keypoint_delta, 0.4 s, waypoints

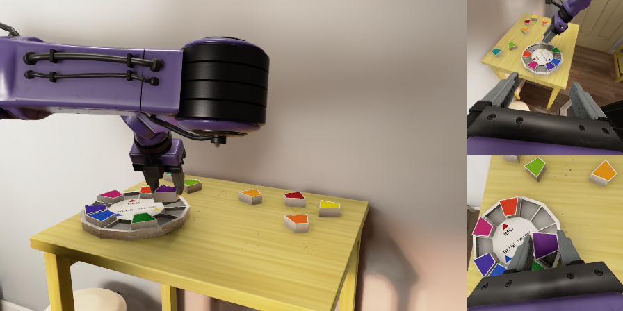R -139 297 835, 7 84 53, 99 0 -13, 44. L -503 132 890, 82 56 -12, -21 10 -97, 94. Camera 382, 0 27 96, 100 0 0

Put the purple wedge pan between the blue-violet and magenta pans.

R368507536504498501495498503 L499500500501500499501500499
